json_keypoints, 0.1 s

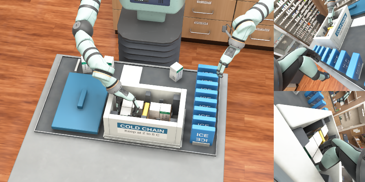R 644 -16 97, 32 0 -95, -1 100 -1, 48, tips 13 9 105, 17 69 105, 4 69 105. L 449 356 200, -1 0 -100, -91 42 0, 48, tips 13 -9 105, 18 -69 106, 4 -70 106. Base. Camera 1768 199 1579, -64 -10 -76, -15 99 0
{"right": {"points": [605.0, -15.9, 210.1, 644.4, -50.3, 96.9, 643.5, 17.4, 96.3], "thumb": [13.0, 8.5, 104.6], "index": [17.4, 68.8, 105.3], "middle": [3.5, 68.9, 104.9]}, "left": {"points": [450.0, 356.5, 320.4, 418.5, 370.2, 200.5, 480.1, 341.8, 200.3], "thumb": [12.5, -9.1, 104.7], "index": [18.0, -69.4, 105.7], "middle": [3.8, -69.6, 105.6]}, "base": [0.0, 0.0, 0.000]}

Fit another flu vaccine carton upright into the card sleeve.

{"right": {"points": [604.9, -16.7, 237.0, 644.5, -53.3, 123.8, 643.5, 19.0, 123.2], "thumb": [13.0, 6.3, 104.6], "index": [17.4, 71.7, 105.3], "middle": [3.5, 71.7, 104.9]}, "left": {"points": [450.1, 356.4, 320.4, 418.6, 370.2, 200.6, 480.3, 341.8, 200.3], "thumb": [12.5, -9.0, 104.7], "index": [18.0, -69.6, 105.7], "middle": [3.8, -69.8, 105.6]}, "base": [0.1, -0.2, 0.000]}
